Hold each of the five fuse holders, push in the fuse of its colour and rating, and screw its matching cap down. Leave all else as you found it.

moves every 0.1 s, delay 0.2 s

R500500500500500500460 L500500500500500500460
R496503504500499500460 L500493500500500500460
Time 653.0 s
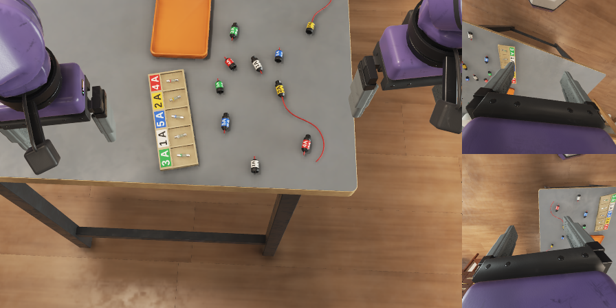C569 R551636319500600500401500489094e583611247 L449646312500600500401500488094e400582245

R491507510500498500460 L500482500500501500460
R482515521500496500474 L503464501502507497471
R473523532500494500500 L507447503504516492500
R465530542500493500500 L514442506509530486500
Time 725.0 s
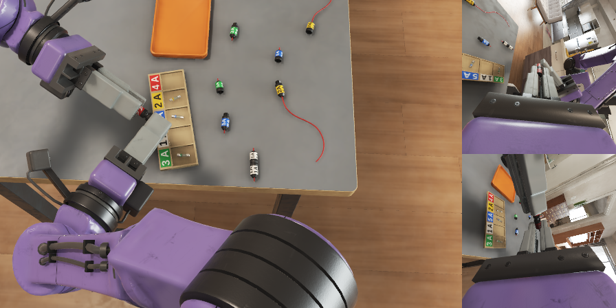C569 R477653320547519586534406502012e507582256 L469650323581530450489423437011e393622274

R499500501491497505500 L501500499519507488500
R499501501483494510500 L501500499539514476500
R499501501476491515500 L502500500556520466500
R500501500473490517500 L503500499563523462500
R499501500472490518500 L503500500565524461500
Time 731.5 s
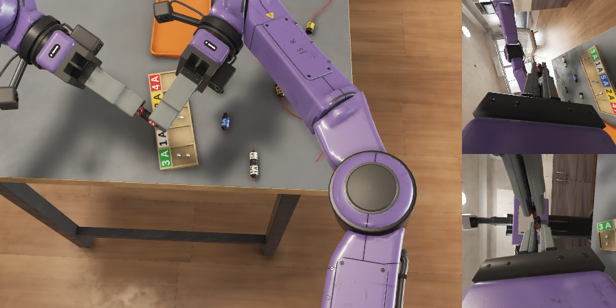C569 R475652319446512417482595525012e541637289 L470650324582529450492592539011e388633275

hold
L500500500519507489500
L500500499537513478500
L500499499552519468500e497513501
L500499499557521464500
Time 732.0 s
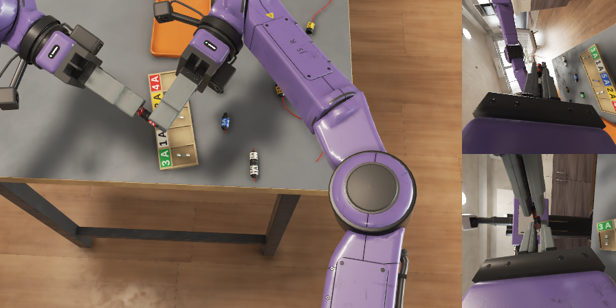C569 R475652319446512417482595525012e541637289 L470650324582529450497589546011e388633275

L500499499559521463500
L500500500560521463500
L500500499560521463500
L500500499560521463500
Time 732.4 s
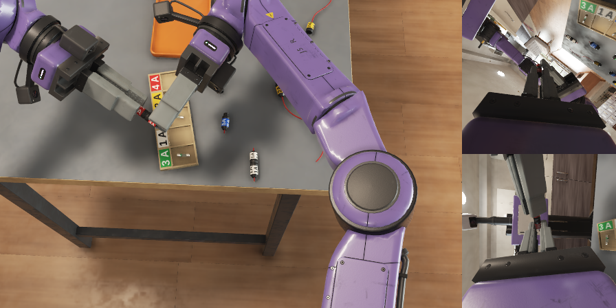C569 R475652319446512416481595525012e541637289 L470650323582529450538540584011e388637276

L500500499560521463500
L500500500560521463500
Re500501500 L500500500560521463500e502516500
L500501500560521463500
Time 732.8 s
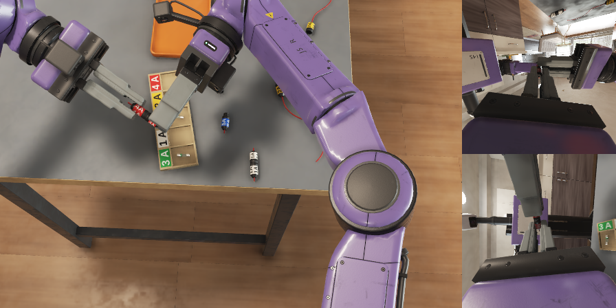C569 R475652319446512416482595525012e541637289 L470650323581529450558465573011e387640276

L500501500560521463500
L500500500560521463500
L500500500560521463500
L500500500560521463500
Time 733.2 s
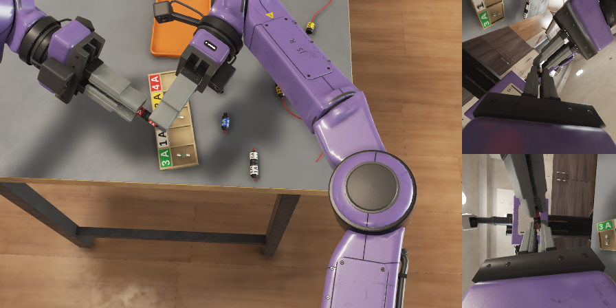C569 R475652319446512416482595525012e541637289 L470650323581529450547416526011e388645276

L500501500560521463500e507517500
L500501501557520465500
L500501501542515474500
R500500500499500500500
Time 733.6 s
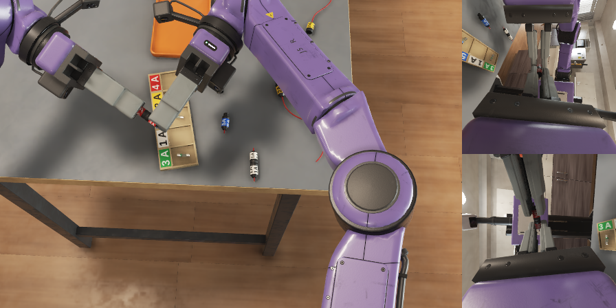C569 R475652319446512416482595526012e541637289 L470650323581530450502413451011e390649276

L500500500510504494500
hold
hold
hold
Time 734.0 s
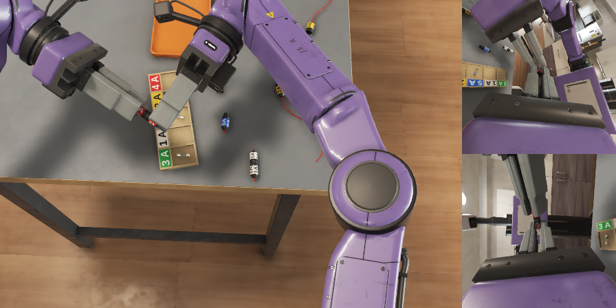C569 R475653319446512417482595525012e541636289 L470650323581530450482431430011e391652276

hold
hold
hold
L500500500500500500513
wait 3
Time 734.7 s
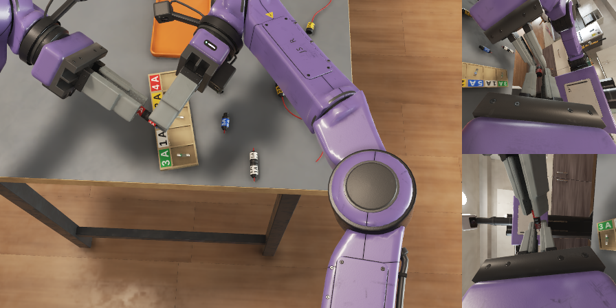C569 R475652319446512416482595525012e541636289 L470650323581530450482431430024e392652276

L496498502498499501500
L490496506495498503500
L486494509486495509503
L488495509473490517500
R505501498503500501500 L495497506460486524497
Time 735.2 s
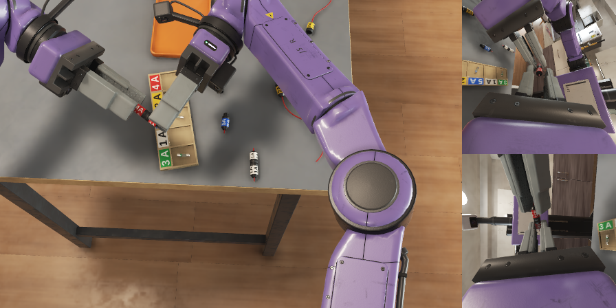C569 R475652319446511416482595525012e541637289 L468650324581529450484429432024e392652276

R515504496508499503500 L502499503452482530500
R528508496520497506500 L506500500447481533500
R541511499535493511500 L510501498445480535500e501491501
R550513503549487514500 L512502497444480535500e501492500
